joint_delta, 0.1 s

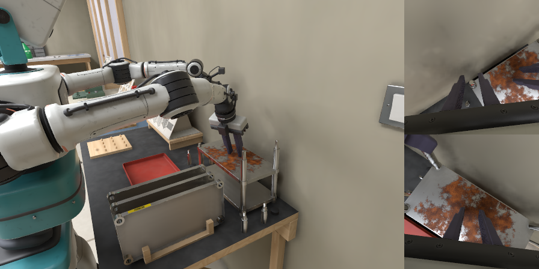R joints 97 -3 -118 47 108 -56 21, 658 20 159, 31 15 -94, 44 -90 0, 35. L joints 94 26 -94 57 89 -61 9, 719 166 237, 46 -20 -87, -40 -92 0, 34. Torso joints 384. Base. Camera 192 -678 582, 39 84 -38, 89 -44 -5

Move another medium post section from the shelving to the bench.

R482492498480500505489501 L475496479491501538497500 B500500500
